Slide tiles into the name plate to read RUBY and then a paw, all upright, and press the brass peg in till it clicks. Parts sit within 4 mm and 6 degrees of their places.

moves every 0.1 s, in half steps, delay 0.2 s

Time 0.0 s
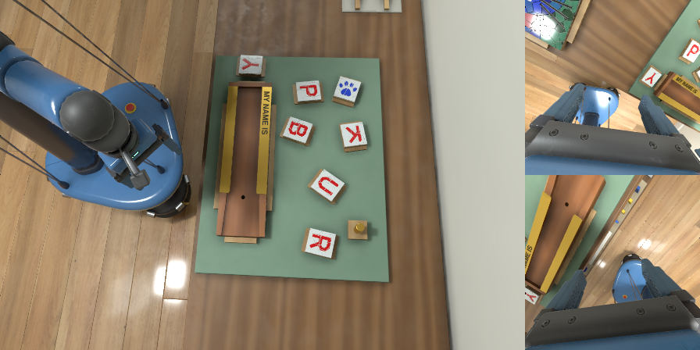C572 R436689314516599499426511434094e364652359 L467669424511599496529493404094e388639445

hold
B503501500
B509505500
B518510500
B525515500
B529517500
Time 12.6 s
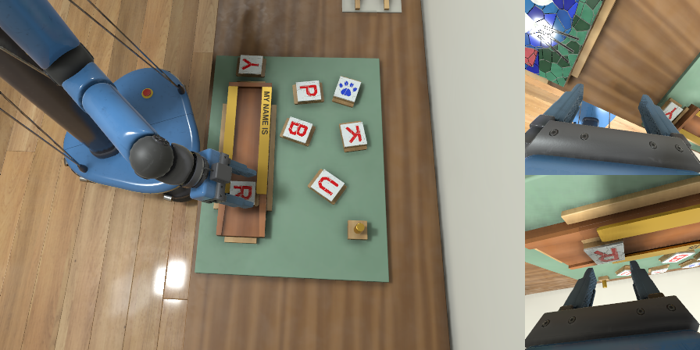C572 R484703305569572492512500599058e390675368 L483691441511599496529493404094e404661462

R605496512499542496500
R605500512498542497500
R598508513498540497500
R587514511498536497500
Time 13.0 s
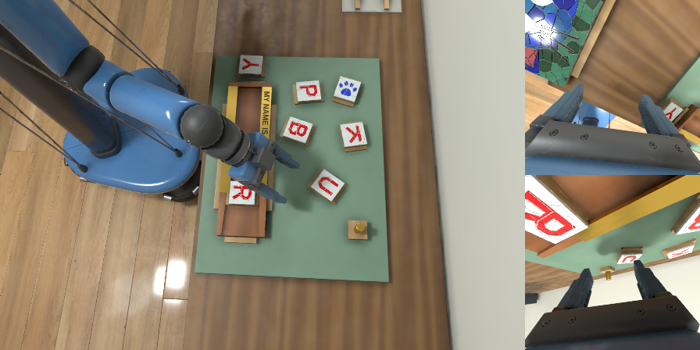C572 R506701307565570471540500591070e398674364 L483691441511599496529493404094e404661462

R562516508498524497500
R536514505499514498500
R515508503500508500500
hold
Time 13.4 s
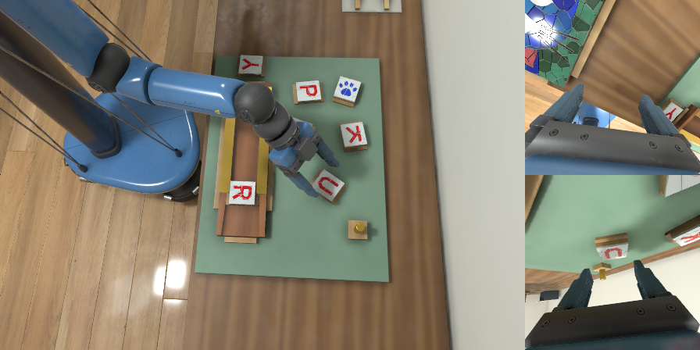C572 R523704310558568456560500580070e412671362 L483691441511599496529493404094e404661462

hold
hold
R507516492
R513530487
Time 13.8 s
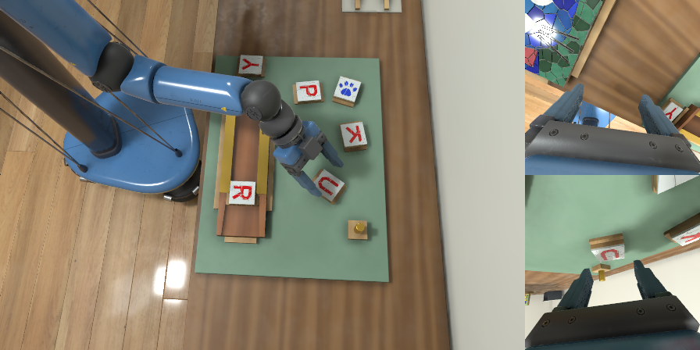C572 R524704310557568455562500578070e415670362 L483691441511599496529493404094e404661462

R513532490502500499500
R506530495502500499460
R500522497500500500460
R500512500500500500460
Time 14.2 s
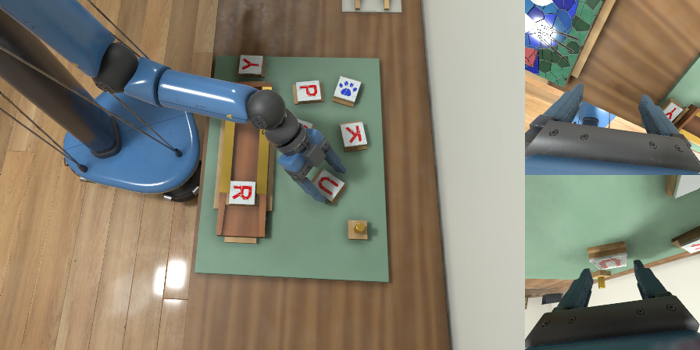C572 R526710308557569455562500579070e417670361 L483691441511599496529493404094e404661462

hold
hold
R500500500500500500460
R500500500500500500490
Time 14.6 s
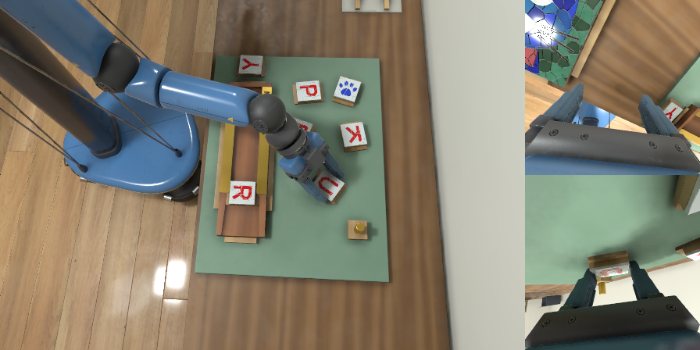C572 R526713308557569455562500578052e417669360 L483691441511599496529493404094e404661462

R500500500500500500490
R500500500500500500490
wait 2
R499484498
R495468496500498500500
R473452488500490500500
R448446475500480500500
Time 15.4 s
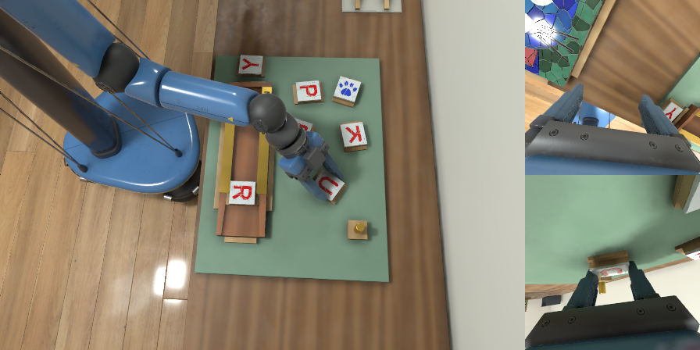C572 R526712308557569455562500579051e417669360 L483691441511599496529493404094e404661462

R419458461500470500500
R396478451500462500500
R386492447499458498500
R388500447499458498500
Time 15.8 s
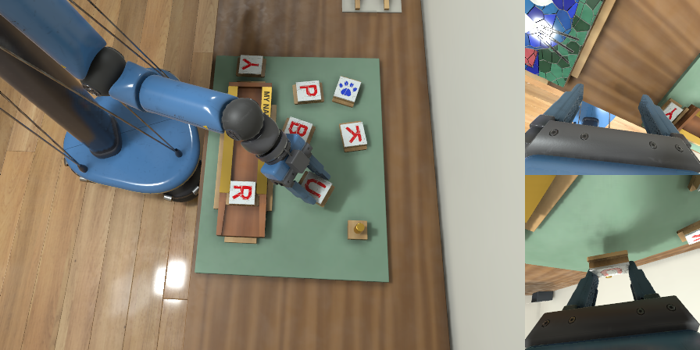C572 R515702303563569464550500587051e408672360 L483691441511599496529493404094e404661462

R394508451500460500500
R403514453500464500500
R426516466500472500500
R453514478498482501500
